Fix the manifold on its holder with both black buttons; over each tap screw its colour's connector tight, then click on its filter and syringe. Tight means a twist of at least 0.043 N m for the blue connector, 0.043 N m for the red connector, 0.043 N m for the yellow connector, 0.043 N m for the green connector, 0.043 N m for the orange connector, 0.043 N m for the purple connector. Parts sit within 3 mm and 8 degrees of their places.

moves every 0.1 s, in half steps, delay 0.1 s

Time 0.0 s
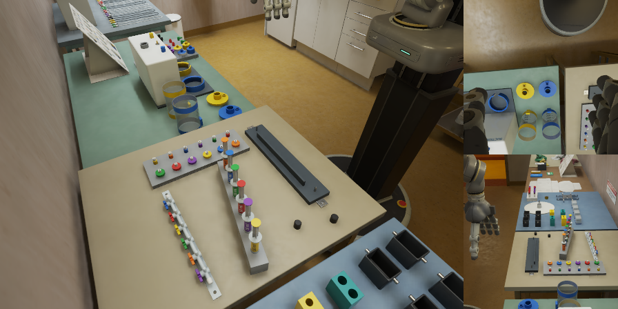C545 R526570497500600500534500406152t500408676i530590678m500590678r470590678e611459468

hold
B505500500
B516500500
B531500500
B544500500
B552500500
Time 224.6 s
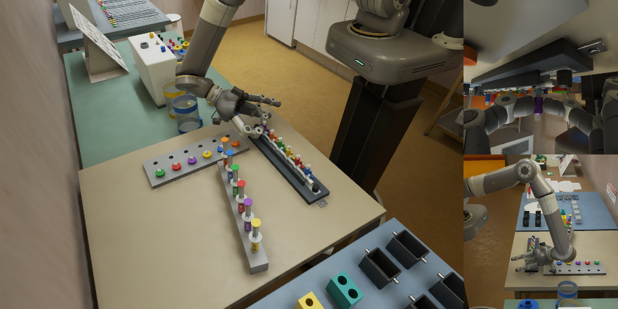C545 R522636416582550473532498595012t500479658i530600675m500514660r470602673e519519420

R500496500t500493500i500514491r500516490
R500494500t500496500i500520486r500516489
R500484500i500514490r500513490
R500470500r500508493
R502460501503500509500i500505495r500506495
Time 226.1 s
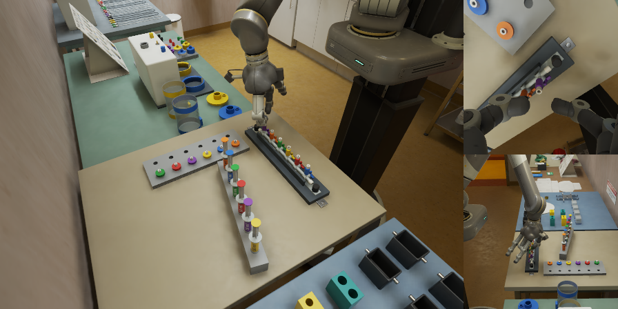C545 R523625415514599495532500595028t500473658i530621661m500524660r470624657e565476407

R501506498507500522500
R500504500506500513500
hold
Ri500502498
hold
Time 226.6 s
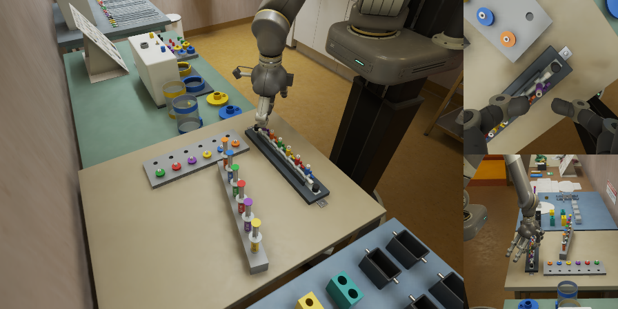C545 R523626415500600500532500595028t500473658i530623659m500524660r470624657e574473406

hold
Rt500498502m500502501
Rt500487511i500503497m500514511
Rt500463521m500538520
Rt500444517m500556516
Rt500451508m500549505
Rm500530498
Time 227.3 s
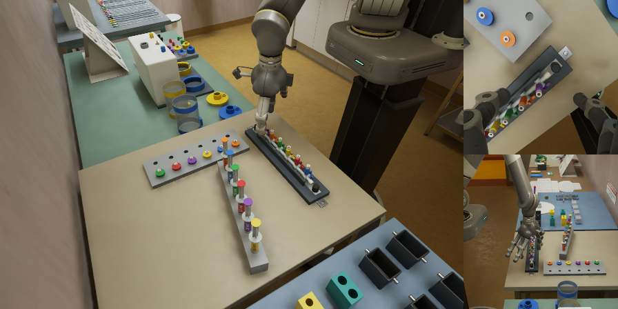C545 R523626415500600500532500595132t500424680i530622659m500578681r470624657e574473406

Rt500484496
hold
hold
Rt500505499i500502498m500492500
Rt500511500m500488500
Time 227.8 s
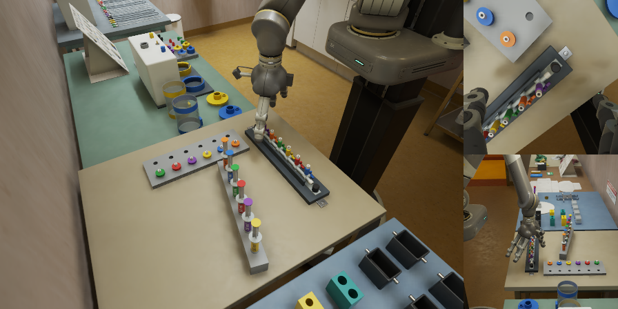C545 R523626415500600500532500595152t500410676i530622659m500588679r470624657e574473406

Rt500511499m500489499
Rt500509499m500490499
Rt500507500m500489500
Rt500506500m500488500
Rt500506500m500488500
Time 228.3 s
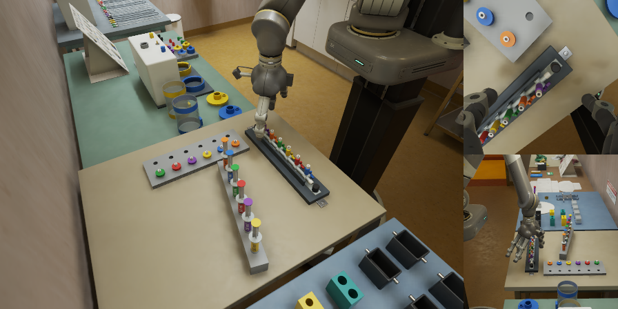C545 R523626415500600500532500595124t500424676i530621660m500571678r470624657e574473406

Rt500507500m500488500
Rt500508500m500488500
Rt500508500m500488500
Rt500509500m500488500
Rt500509499m500488500
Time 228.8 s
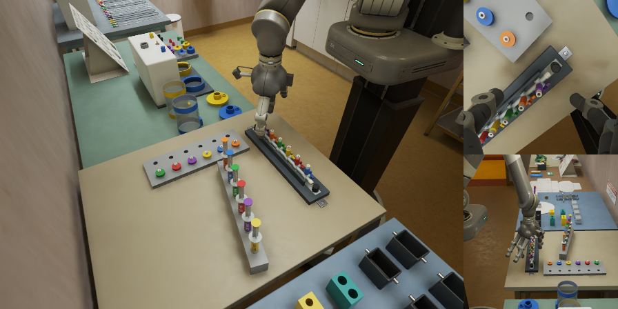C545 R523626415500600500532500595096t500434676i530621660m500553678r470624657e574473406

Rt500509499m500488500
Rt500509500m500488500
Rt500510500m500488500
Rt500510500m500488500
Rt500512500m500488500
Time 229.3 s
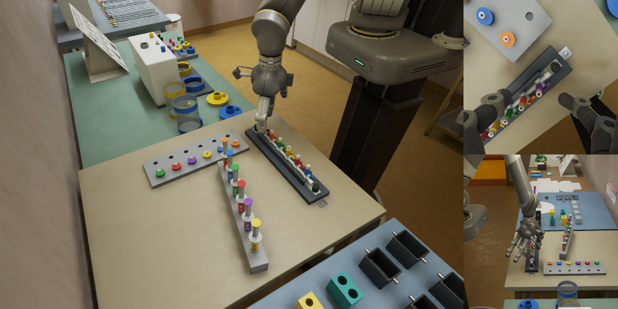C545 R523626415500600500532500595062t500448676i530621660m500533678r470624657e574473406

Rt500512500m500495500
Rt500512500m500495500
Rt500512500
Rt500512500
Rt500512500
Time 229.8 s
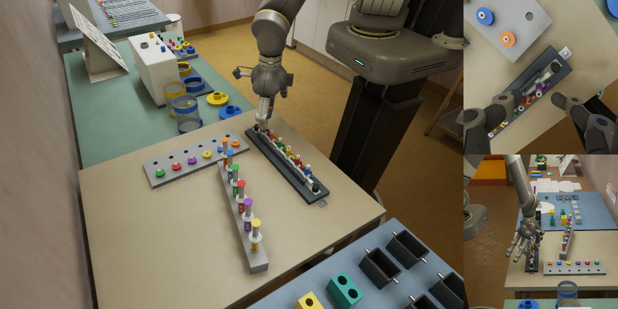C545 R523626415500600500532500595037t500464676i530621660m500525678r470624657e574473406

Rt500503499m500493498r500499501
Rt500502500m500499500r500501500
Rt500503499m500496499r500500501
Rt500510497i500499500m500489496r500495504
Rt500501500i500503497m500502500r500499500
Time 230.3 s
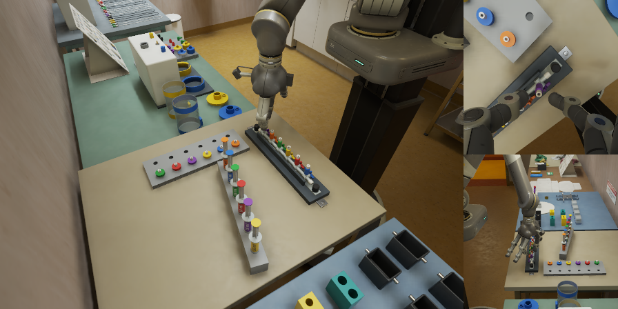C545 R523626415500600500532500595027t500471675i530621660m500521677r470624658e574473406

Rt500501501i500505496m500506502r500502498
Ri500503497
Ri500505496m500504501
R500498500
hold
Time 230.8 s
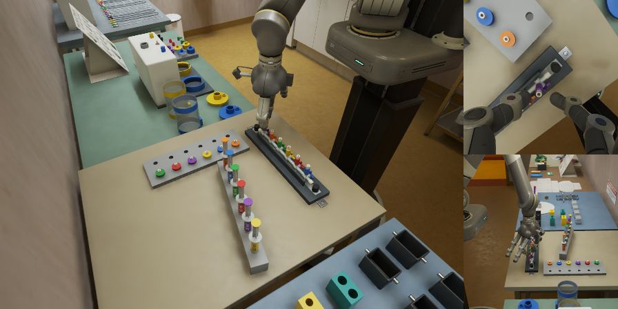C545 R523626415500600500532500595028t500473676i530624658m500524678r470625657e574473406

hold
hold
R500500500500498500500
R500500500500494500500
R500500500500490500500
R500500500500484500500
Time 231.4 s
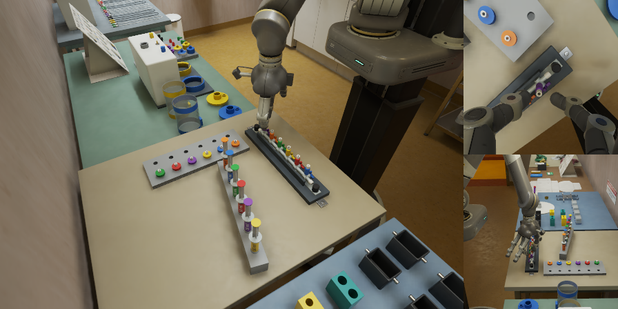C545 R523626415500600500528500596028t500473676i530624657m500524678r470625657e574472407

R499500502500478500500
R499500502500472500500
R500502500500464500500
R500502500500458500500
R500502500500452500500
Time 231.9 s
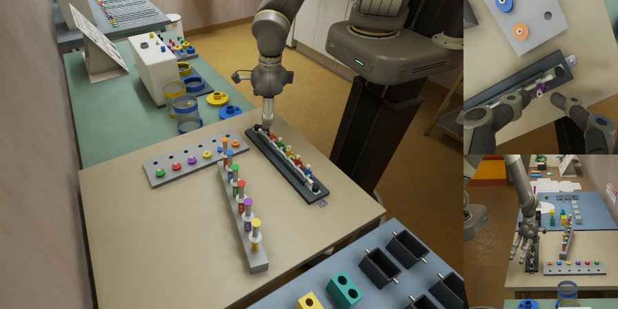C545 R523626415500600500502500600028t500473676i530624657m500524678r470625657e573472409

R499502502500448500500
R497502501500444500500
R498502499500438500500
R498502499500436500500
R500502500498434499500
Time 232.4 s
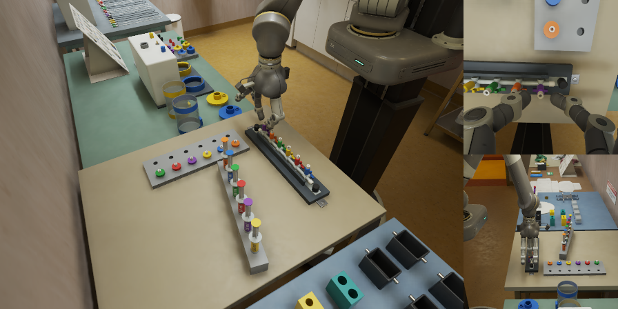C545 R523627415500600500449500586028t500473676i530624657m500524678r470625657e569470414

R500502500498430499500
R498504499500428500500
R498504499500428500500
R498502499500428500500
R500502500500430500500
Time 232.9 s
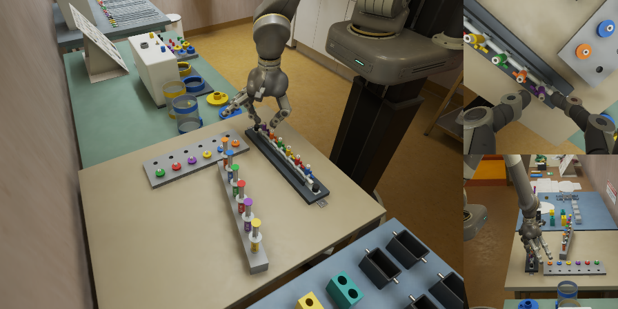C545 R523628415500600500406500533028t500473676i530624657m500524678r470625657e564469421

R500504500500430500500
R500504500500432500500
R498502499500434500500
R500502500500438500500
R500502500500442500500
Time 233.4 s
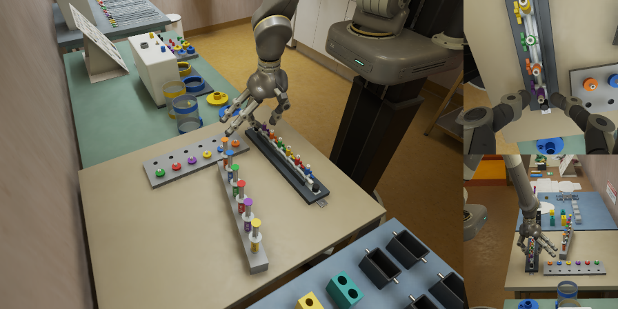C545 R522629415500600500406500467028t500473676i530624657m500524678r470625657e561469426

R500502500500446500500
R498502499500450500500
R500502500500456500500
R500502500500462500500
R500502500501468498500
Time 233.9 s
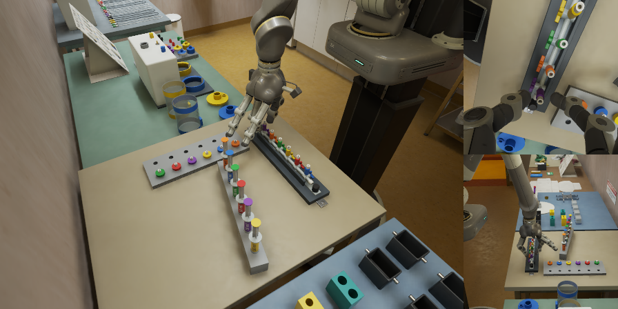C545 R522629414499600500433500426028t500473676i530624657m500524678r470625657e558469430

R499502502501474498500
R500500500500482500500
R500500500500488500500
R500500500500494500500
hold
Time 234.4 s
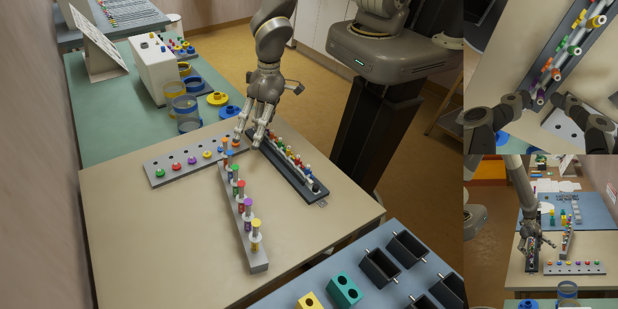C545 R522630415500600501449501414028t500473676i530624657m500524678r470625657e557469432

hold
hold
R500500500497502501500t500505500m500495500
hold
R502500501500502500500t500505500m500495500
R503500499500504500500t500505500m500495500
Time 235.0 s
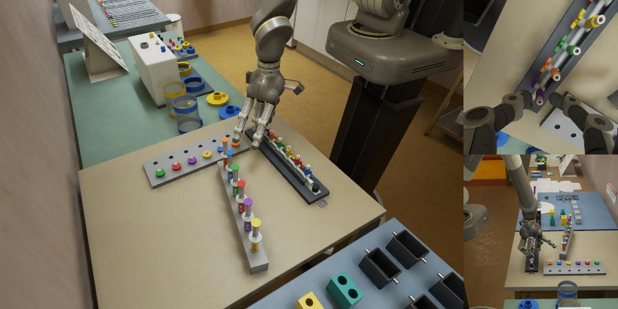C545 R522630414500600499448499414022t500476676i530624657m500521678r470625657e556469433

Rt500505500m500495500
R500500500500502500500t500505500m500495500
R499500502500504500500t500505500m500495500
R500500500500508500500t500501500m500499500
R500500500500524500500t500503498i500499501m500494497r500498502
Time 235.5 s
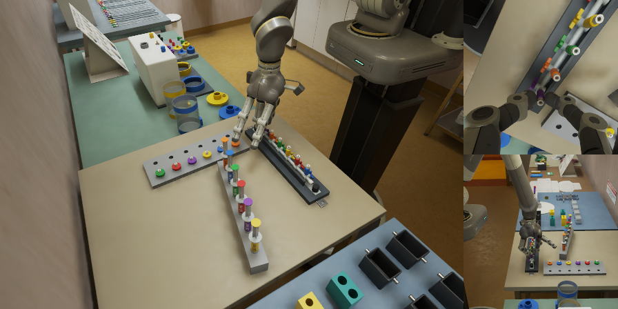C545 R522630414500600499445499416010t500482676i530624657m500515679r470625657e557469432

R500502500500546500500t500508496i500494505m500487494r500494505
R500502500500572500500t500511495i500493506m500482492r500493506
R500500500500592500500i500493506m500484493r500492506
R500500500500600500500i500492506r500492506
R499500502500600500500i500492506r500492506
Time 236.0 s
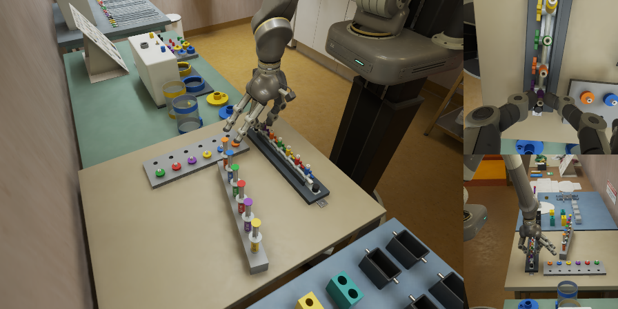C545 R522630414500600500406499466007t500483675i530618663m500514677r470617663e559470426

R499500502500600500500i500492506r500492505
R502500501500600500500i500492505r500492505e520504463
R502500501500600500500r500492505
R502500501500600500500i500497502r500492505
R503500502500600500500i500496502r500492505
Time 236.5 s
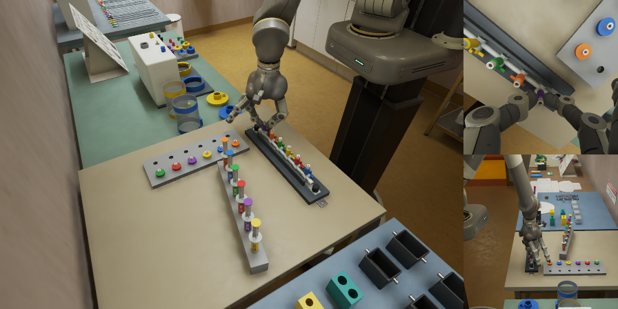C545 R522630415500600500414500551007t500483675i530606671m500514677r470606670e563471418

R504500501500600500500r500492504
R504500501500600500500
R504500501500600500500i500497502
R506500499501600498500i500496502r500498501
R506500499501600498500
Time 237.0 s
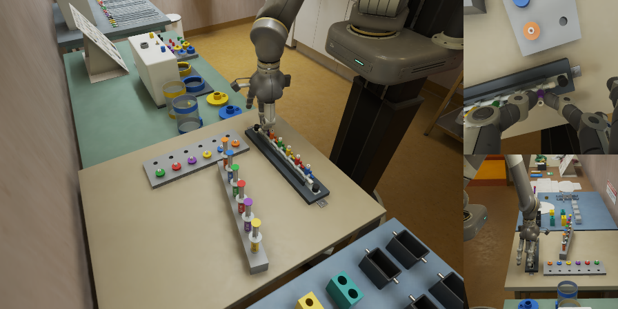C545 R522630415500600500506500600007t500483675i530601674m500514677r470596676e570475406

R506500499500600500500i500499500
R504500498500594500500i500499500
R504500498500556500500i500498501
R504500498500518500500
R504500498i500497501
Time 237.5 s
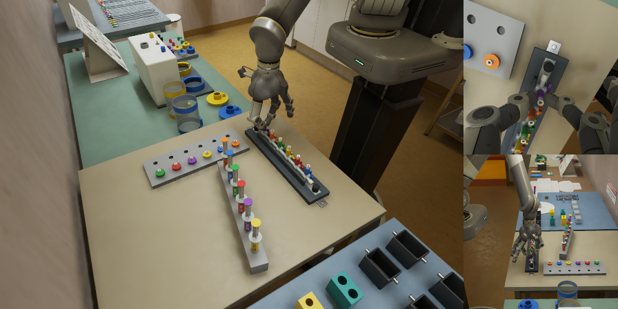C545 R522630415500600500572500570007t500483675i530598675m500514677r470595676e574478398

hold
Rt500507497i500499500m500488495
R504498498501496498500t500502499i500501500m500496498
R503496499501490498500t500499500i500502500m500501500
R501490498500468500500t500498500m500502500
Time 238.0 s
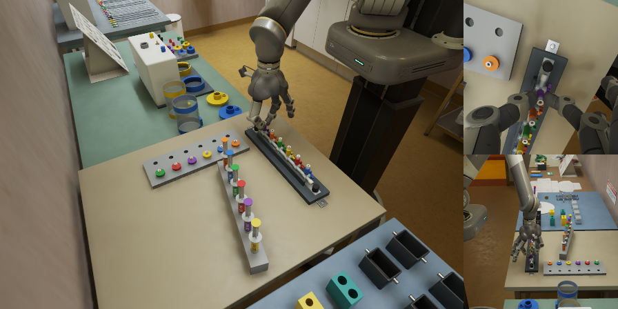C545 R522630415500600501571500570009t500482675i530596676m500515678r470595676e575479398

R501486498500442500500
R502488501501420498500
R501492503501404498500t500499500i500513493m500502500r500515492
R499496502500398500500t500499500i500515491r500519489
R500500500498400499500t500498501i500520486r500519489
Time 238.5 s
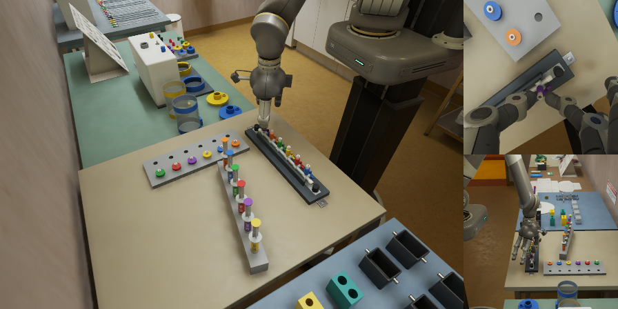C545 R522627415500600501511499599012t500481675i530604673m500517677r470602673e573474406

R500500500500400500500i500513490m500501501r500515489
R498500499500400500500i500514489r500511491
R500500500500400500500i500509492r500508493
R500500500500400500500i500508493
R500500500501400498500
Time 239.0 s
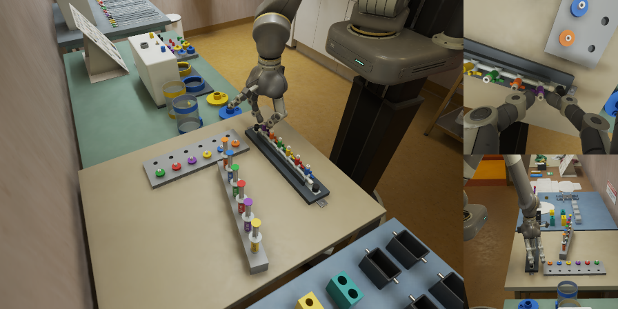C545 R522627415499600500417499556015t500479676i530619662m500518678r470623658e566469419

R500498500501400498500i500503497
R501498498498400499500i500504496r500501499
R500500500498400499500i500504496
R500500500500400500500i500503497
R501502498500400500500i500503497
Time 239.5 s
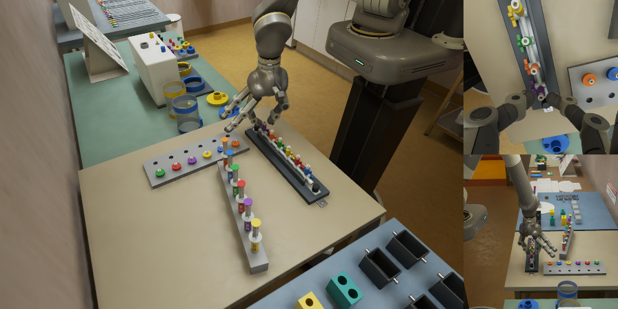C545 R522627415499600500404499471015t500479676i530621661m500518678r470624657e562468426

R503510499500402500500
R500516500500408500500i500503497
R498512499500444500500
R500504500i500503497
R502500501500500500500i500507494
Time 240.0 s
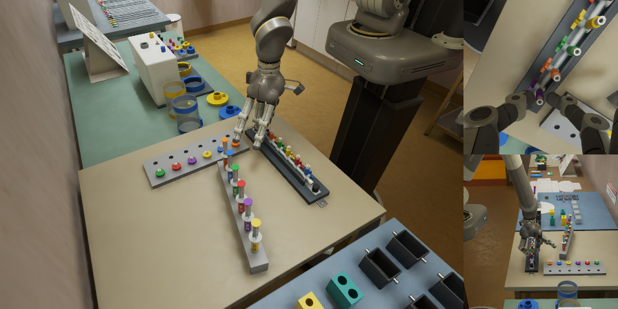C545 R522630414500600500449499414015t500479676i530618663m500518678r470625657e557469432

Ri500507494
Rt500505500m500495500
Rm500494500
R500500500500502500500t500506500m500494500
R500500500500504500500t500502499m500498499
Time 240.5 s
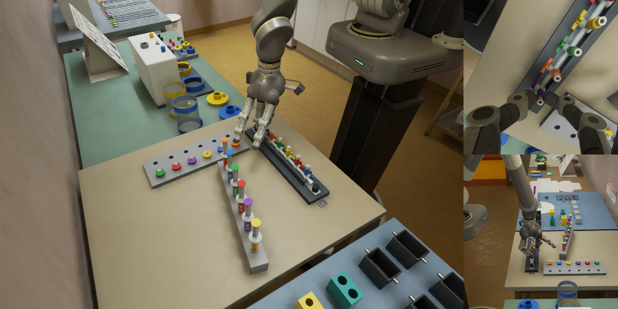C545 R522630414500600500449499414009t500482677i530625657m500515679r470625657e557469432

R500500500500508500500t500506497i500498501m500489495r500497503
R500500500500524500500t500512495i500495505m500481491r500493506
R500500500500546500500t500516493i500493506m500476488r500493506
R500500500500572500500i500492506m500477489r500492506
R499500502500592500500i500492506m500477489r500492506
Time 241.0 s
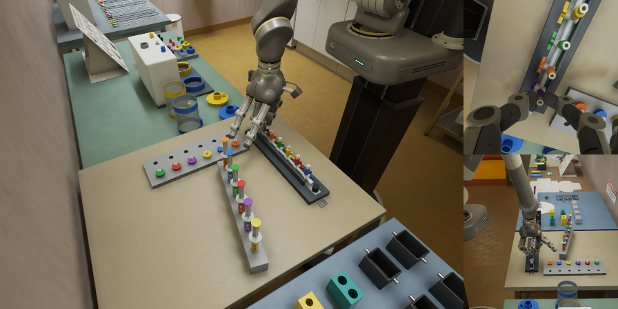C545 R522630414500600500421499438006t500484676i530618663m500513678r470617663e558470429

R499500502500600500500i500492506r500492506e518502466
R500498500500602500500i500492505r500492505
R500500500500602500500i500492505r500492505
R500500500500600500500i500492505r500492505
R502498501500600500500i500492505r500492505
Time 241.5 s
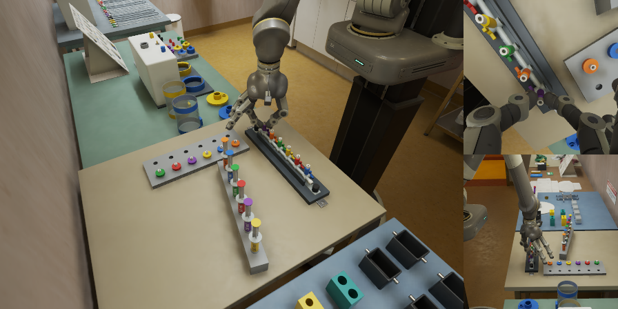C545 R522630415500600500405500532006t500484676i530605671m500513678r470605671e562471420

R502500501500602500500i500493504r500492504
R502500501500602500500
R502500501500600500500
R502500501502600501500i500498500r500496501
R503500502502602501500
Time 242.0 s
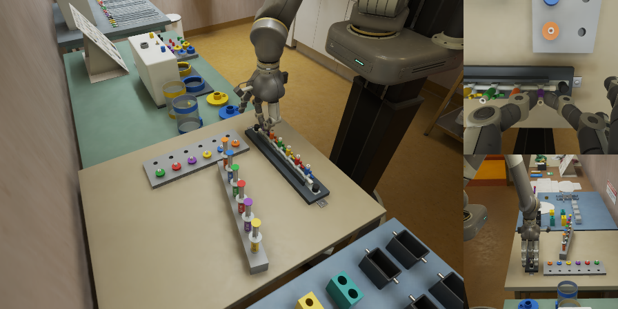C545 R522630415500600500466500594006t500484676i530599675m500513678r470597675e566472412

R504500501500602500500i500498501r500498501
R503500499500602500500i500497501
R503500499500600500500e530524448
R503500499500594500500
R503500499500556500500
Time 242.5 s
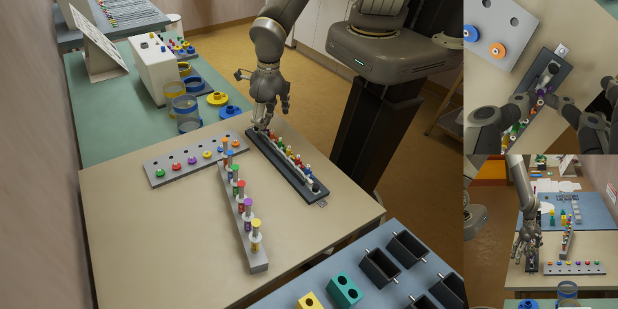C545 R522630415500600500560500580006t500484676i530594676m500513678r470595676e573477400

R501500498501518498500
hold
hold
R503498499500496500500t500511495m500482492
R503498499500490500500t500504499m500494498
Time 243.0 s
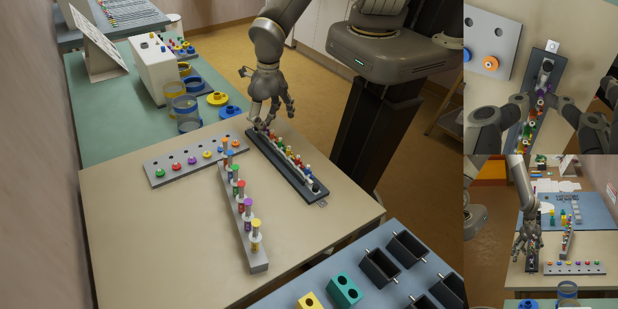C545 R522630415500600501573499569006t500484676i530594676m500513678r470594676e575480396

R503492499500468500500t500499500m500501500
R503486499500442500500t500498500m500502500
R502488501500418500500t500496500m500503500
R499492502500404500500m500503500
R498496499500400500500
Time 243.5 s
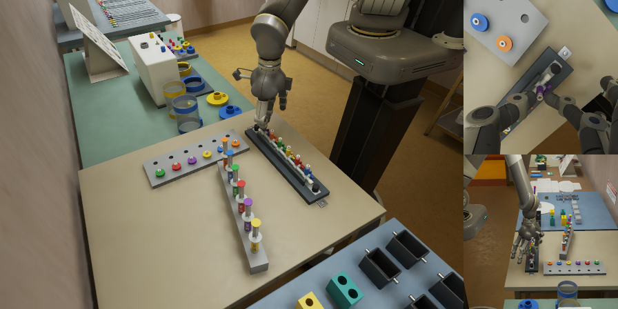C545 R522628415499600501521500598013t500481676i530594676m500517678r470594676e573474404

R500500500501398498500t500499500i500513493m500502500r500514493
R500500500501400498500i500517491r500520489
R498500499498400499500i500521488r500520488
R500500500498400499500i500517488r500515489
R500498500500400500500i500512491r500511491
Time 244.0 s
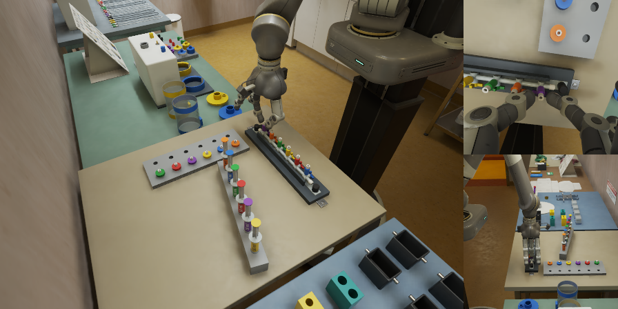C545 R522628415500600500430500571016t500480676i530616664m500518678r470616664e567470416

R500498500500400500500i500508493r500508493
R500500500500400500500i500505496
R500500500500400500500
R500500500500400500500i500502499r500501499
R500500500500402500500
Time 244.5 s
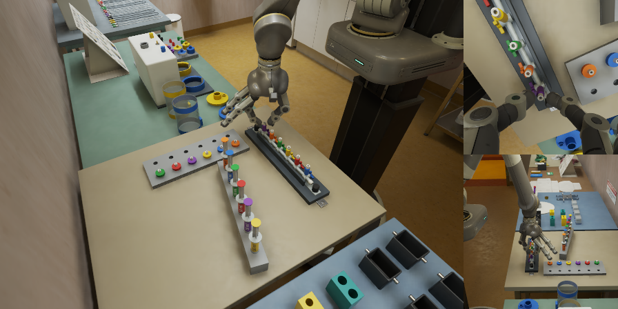C545 R522628415499600500402499480016t500480676i530625657m500519678r470624657e562468425

R501502498501402498500
R500510500501400498500
R500516500498406499500
R500512500498444499500
R502504501500484500500
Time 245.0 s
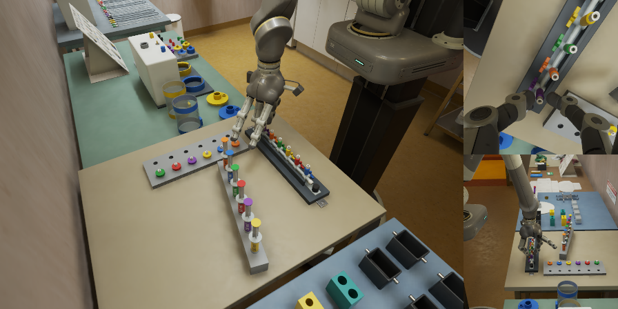C545 R522630414500600499447500415016t500480676i530625657m500519678r470624657e557469431

hold
hold
Rt500504500m500495500
R499500502500502500500t500505500m500494500
R500500500500504500500t500505500m500494500
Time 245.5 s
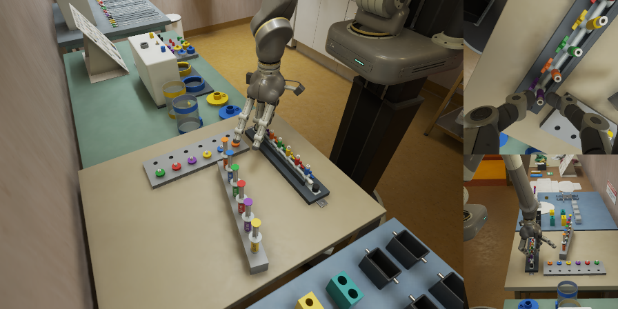C545 R522630414500600500449500414012t500481676i530625657m500517678r470624657e556470431

R500500500500508500500t500501499m500498499
R500500500500524500500t500506497i500498501m500490495r500498503
R500500500500546500500t500511495i500495505m500482491r500495505
R500500500500572500500t500515494i500493506m500477489r500493506
R500498500500592500500t500515494i500492506r500492506
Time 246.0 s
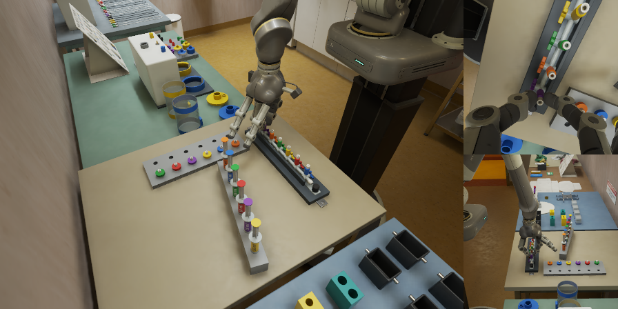C545 R522630415500600500422500438007t500483675i530620661m500513677r470620661e558470428

R500498500500600500500i500492506r500492506
R499500502500602500500i500492506r500492506
R499500502500602500500i500492505r500492505
R500498500500602500500i500492505r500492505e522506462
R502498501500602500500i500492505r500492505
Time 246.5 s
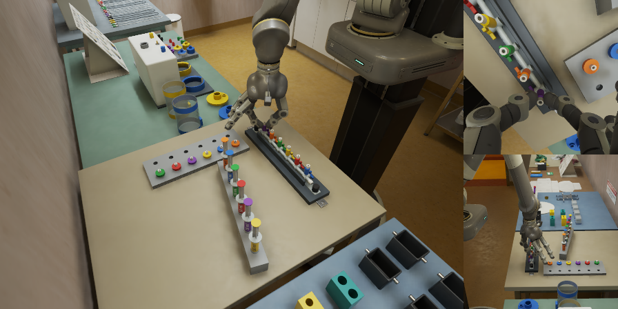C545 R522630415500600500405500532006t500484675i530607670m500513677r470608670e562471419

R502500501502600501500i500492505r500492505
R502500501502600501500i500492504r500492504
R502500501500600500500
R502500501500600500500
R503498502500602500500i500496501r500496502
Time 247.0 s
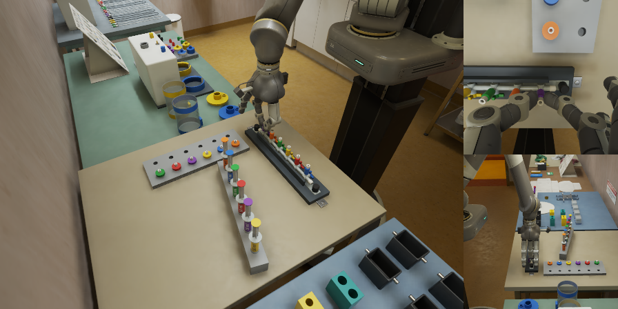C545 R522630415500600500466500594006t500484675i530598675m500514678r470598675e567473411

R504500501500602500500
R503500499500602500500
R503500499500600500500
R503500499503592499500
R503498499501556498500
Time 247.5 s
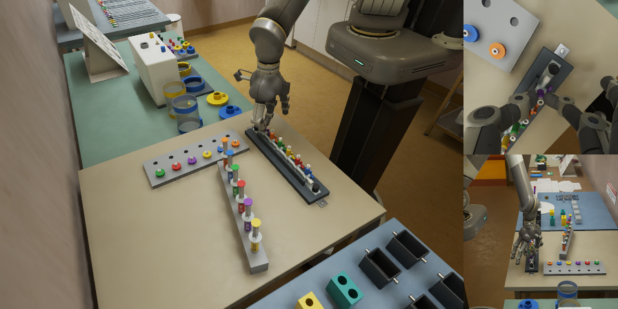C545 R522630415500600500560500580006t500484675i530594676m500514678r470594677e573478400

R501500498500518500500
R503500499
hold
hold
R500500500500500500500
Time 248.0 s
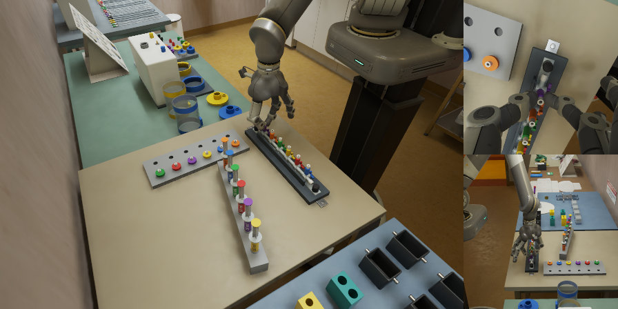C545 R522631415500600500573500569006t500484675i530594676m500514678r470594677e575480396

hold
hold
hold
R500500500500500500500
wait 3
R503498499500496500500t500510496m500483493
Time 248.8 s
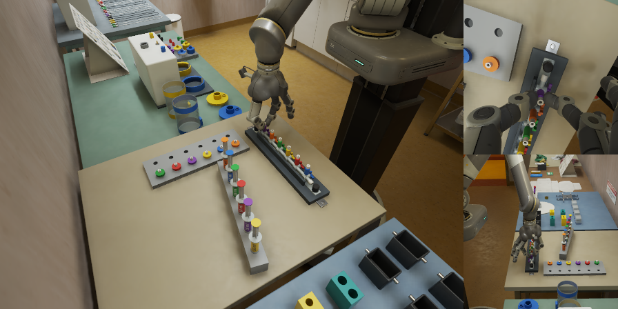C545 R522631415500600500573500568006t500484675i530594676m500514678r470594677e575480396

R503498499500490500500t500504499m500494498
R503492499501468498500t500499500m500501500
R501486498501444498500t500498500m500502500
R501486498500422500500t500497500m500503500
R499492502500406500500t500497500
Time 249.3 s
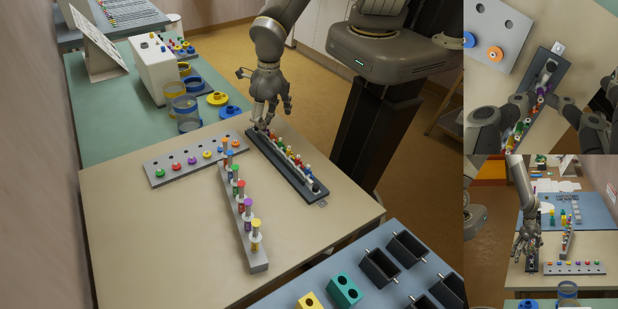C545 R522629415500600501547499588009t500483676i530594676m500515678r470594677e574476402

R499498502500400500500i500509496m500502500r500509496
R500500500498400499500i500519490r500517491
R500498500498400499500t500499500m500501500r500517490
R500498500500400500500i500516489m500501500r500515490
R500500500500400500500i500513490r500513490
